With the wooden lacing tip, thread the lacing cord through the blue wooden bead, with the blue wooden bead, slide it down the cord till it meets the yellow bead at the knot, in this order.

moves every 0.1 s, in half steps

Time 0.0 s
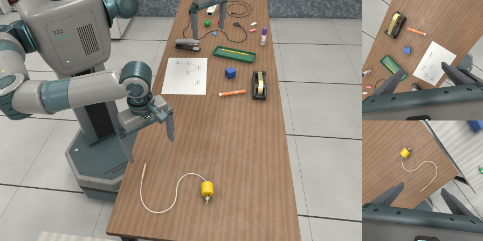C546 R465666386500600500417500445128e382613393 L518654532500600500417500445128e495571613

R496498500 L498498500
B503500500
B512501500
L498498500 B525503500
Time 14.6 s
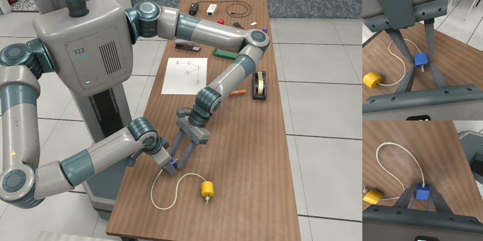C546 R474711401521596521442495581058e385653350 L480711406453582467442500581050e559649498

R508498508496502476500
hold
hold
R498498500500500498460 L498498502500500500460
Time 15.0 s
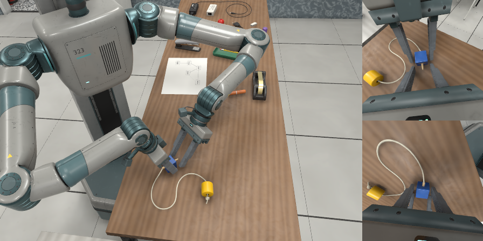C546 R475711402528594520442500581055e381655349 L481712407453582467442500581050e559649499

R498498502500500500460 L498498502500500500460
R498498502500500500460 L498498502500500500460
L498498500500500500483
hold
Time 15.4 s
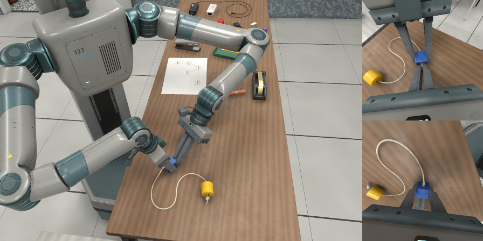C546 R475711402528594520442500581039e381655349 L481711407453582467442500581006e559649500

hold
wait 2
R500494500 L510496510
R500490500 L528492520498500498500
R502484498500498500500 L558484538
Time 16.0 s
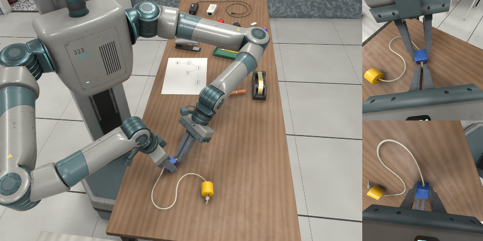C546 R475711402528594520442500581039e381655349 L483711408453582466442500581006e560649501

R506476498500496500500 L584476556500498498500
R510468496500492500500 L598462580504492494500
R516462494500488500500 L600446598508486490500e512442626
R524462494500482500500 L594424612512478486500e506430630
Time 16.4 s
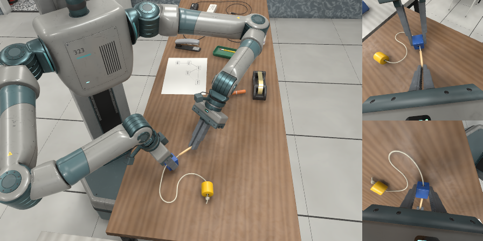C546 R477707401527594521438500579039e383652349 L498705420458584466438501578006e562643517

R534466494500476500500 L586406618514474484500e498422626
R544474494500474500500 L584396616514474484500
R552482498500472498500 L582392612514476486500
R556488498500472498500 L584390610514478488500
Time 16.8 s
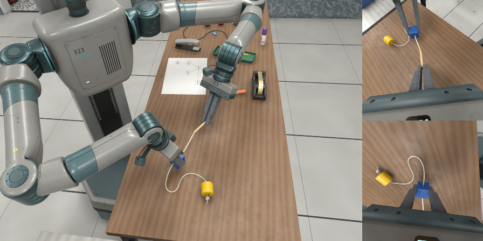C546 R484703401523594525428499569039e389649350 L511690437469589466428501569006e561632538

R558492498498472498500 L582388608514480490500
R558496498498472498500 L582386606516480490500
R558500498498472500500 L580386606516480490500
R558502498500472500500 L580386604516480490500
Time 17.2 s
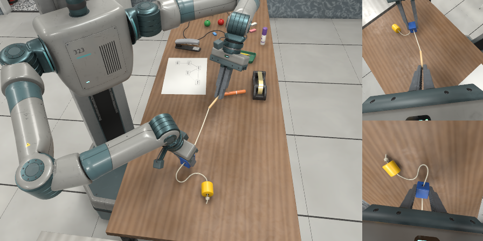C546 R493703400520594528418500558039e398648353 L524673454477593470421501561006e556625555

R558504496500472500500 L578386604514480490500
R558506492500472498500 L576388602514480490500
R556508488498472498500 L572392598514480490500
R550512482498472498500 L568398590516480492500
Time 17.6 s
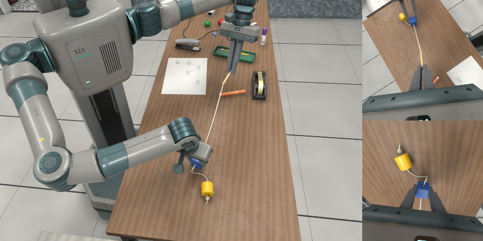C546 R502704399515594531410500545039e408647358 L536657469485595474415501552006e551622565

R544516474498472498500 L560408582516480492500
R532518466500472498500 L552418570514482492500
R522520460500472500500 L540432558514482494500
R510520458500472500500 L530446544512486494500
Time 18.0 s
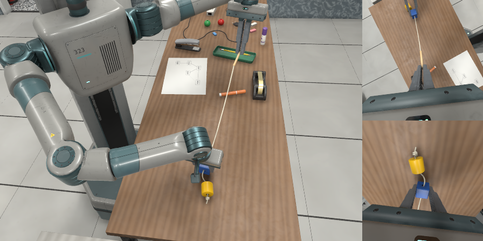C546 R508707394510594533405500531039e415647362 L544645480491597479410500544006e550621568

R504518460498472500500 L518462530510488496500
R498516462498472498500 L508476516508492496500
R498514466498472498500 L502486508
R496512472498472500500 L498492504504496498500
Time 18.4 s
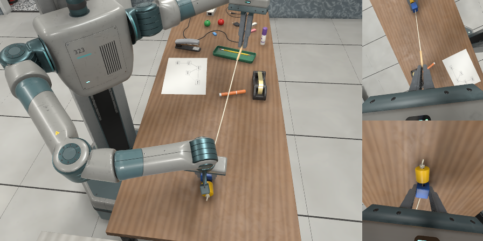C546 R508710388506594534401500516039e418647364 L546641483493598483408500540006e551620566

R496510478500474500500
R496506484500478500500
R496504488500484500500 L496496502500498500500
L496496500
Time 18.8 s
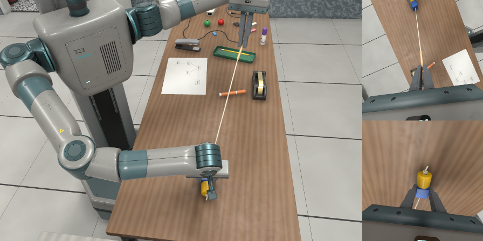C546 R508711386502594535400500504039e421647367 L546641483493598484408500538006e551620565

hold
R498498500498498500500
hold
hold
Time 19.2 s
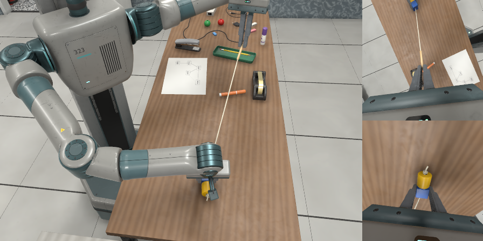C546 R508711386501594534400500503039e422647367 L546641483493598484408500538006e551620565

hold
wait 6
L496518498498504500500
L494542492496508500500
L492578486494516502500
